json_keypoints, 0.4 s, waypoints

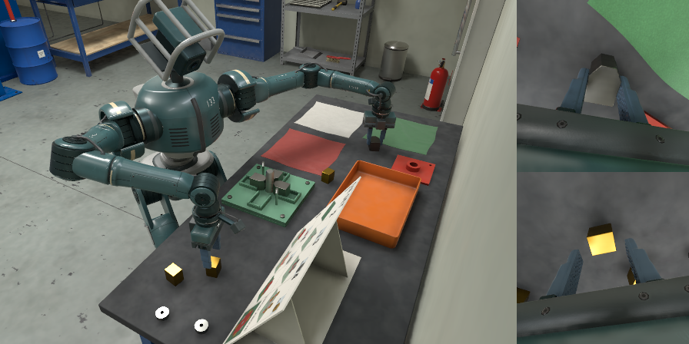R 494 -175 70, 1 0 -100, 63 -78 1, 56. L 337 649 31, -1 0 -100, 66 75 0, 36. Base. Camera 1116 -477 819, -66 48 -58, 59 81 -1
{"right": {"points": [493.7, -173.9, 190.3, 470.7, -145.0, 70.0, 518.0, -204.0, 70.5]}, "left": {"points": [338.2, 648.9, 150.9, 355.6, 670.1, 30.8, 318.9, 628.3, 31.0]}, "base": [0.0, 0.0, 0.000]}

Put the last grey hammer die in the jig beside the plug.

{"right": {"points": [493.8, -173.9, 190.2, 470.8, -145.0, 69.9, 518.1, -204.0, 70.5]}, "left": {"points": [336.1, 641.4, 207.7, 342.6, 649.1, 87.7, 329.2, 634.2, 87.7]}}
